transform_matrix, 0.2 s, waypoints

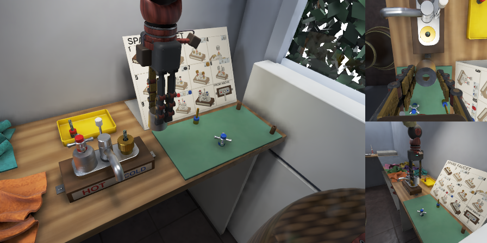R 500 205 1030, 0 1 -100, 93 36 1, 47. Camera 57 256 1350, 76 -20 -62, -19 -98 9
matrix: -0.355 0.935 0.003 0.500 0.935 0.355 0.008 0.205 0.007 0.006 -1.000 1.030; gripper: 0.047

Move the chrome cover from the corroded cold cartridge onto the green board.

matrix: -0.356 0.935 0.006 0.513 0.935 0.356 0.000 0.159 -0.002 0.006 -1.000 1.002; gripper: 0.041
